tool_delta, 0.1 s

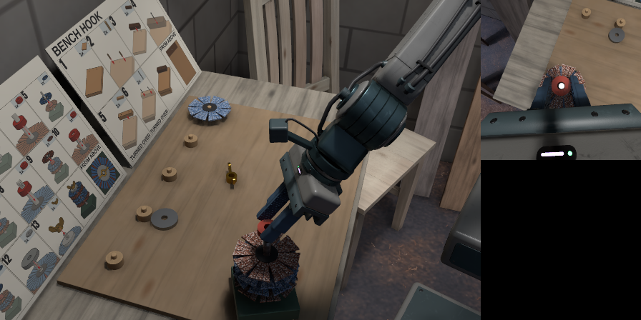R 45 575 533, -54 84 -5, -11 -1 99, 30. Base. Camera 767, 0 65 76, 100 -1 0

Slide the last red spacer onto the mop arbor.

R495500508500500500490 B500500500
